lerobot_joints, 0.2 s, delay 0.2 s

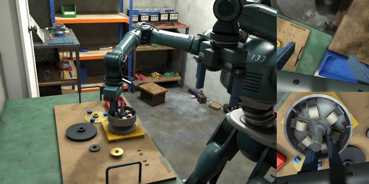R joints 101 44 -107 91 -82 81 -94, 507 -233 94, 0 0 -100, 65 76 0, 19. L joints 125 40 -93 100 -60 105 -117, 402 166 325, 1 0 -100, 0 100 0, 110. Torso joints 379. Base. Camera 884 618 599, -45 -79 -41, -88 48 4
{"right_j1.pos": 101.5, "right_j2.pos": 43.7, "right_j3.pos": -106.8, "right_j4.pos": 90.8, "right_j5.pos": -81.8, "right_j6.pos": 81.2, "right_j7.pos": -94.2, "right_grip.pos": 17, "left_j1.pos": 125.1, "left_j2.pos": 40.2, "left_j3.pos": -92.5, "left_j4.pos": 99.9, "left_j5.pos": -60.1, "left_j6.pos": 104.7, "left_j7.pos": -116.8, "left_grip.pos": 100, "t1.pos": 378.9, "forward.pos": 0.0, "left.pos": 0.0, "turn_left.pos": 0.0}

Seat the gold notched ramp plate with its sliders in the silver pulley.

{"right_j1.pos": 104.3, "right_j2.pos": 44.0, "right_j3.pos": -105.0, "right_j4.pos": 90.3, "right_j5.pos": -79.8, "right_j6.pos": 85.0, "right_j7.pos": -94.6, "right_grip.pos": 17, "left_j1.pos": 125.1, "left_j2.pos": 40.2, "left_j3.pos": -92.5, "left_j4.pos": 99.9, "left_j5.pos": -60.1, "left_j6.pos": 104.7, "left_j7.pos": -116.9, "left_grip.pos": 100, "t1.pos": 379.0, "forward.pos": 0.0, "left.pos": -0.2, "turn_left.pos": 0.0}
